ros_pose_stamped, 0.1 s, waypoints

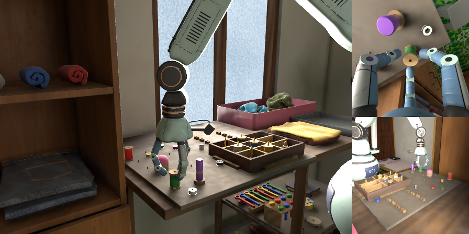R 414 175 58, 1 0 -100, -2 100 0, 40, tips 0 -28 147, 24 14 147, -24 14 147. Base. Camera 1 731 366, 57 -79 -23, -81 -59 -2
pose: {position: {x: 0.4143, y: 0.1749, z: 0.0581}, orientation: {x: -0.012, y: 1.000, z: 0.000, w: 0.005}}
gripper: {position: 0.0399}
thumb: {thumb_x: 0.0000, thumb_y: -0.0282, thumb_z: 0.1466}
index: {index_x: 0.0238, index_y: 0.0142, index_z: 0.1467}
middle: {middle_x: -0.0243, middle_y: 0.0137, middle_z: 0.1468}
base: {forward: 0.0000, left: 0.0000, turn_left: 0.000}

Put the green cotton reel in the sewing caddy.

pose: {position: {x: 0.4143, y: 0.1749, z: 0.0582}, orientation: {x: -0.012, y: 1.000, z: 0.002, w: 0.007}}
gripper: {position: 0.0293}
thumb: {thumb_x: 0.0000, thumb_y: -0.0232, thumb_z: 0.1466}
index: {index_x: 0.0199, index_y: 0.0112, index_z: 0.1467}
middle: {middle_x: -0.0193, middle_y: 0.0117, middle_z: 0.1468}
base: {forward: -0.0001, left: -0.0001, turn_left: 0.000}
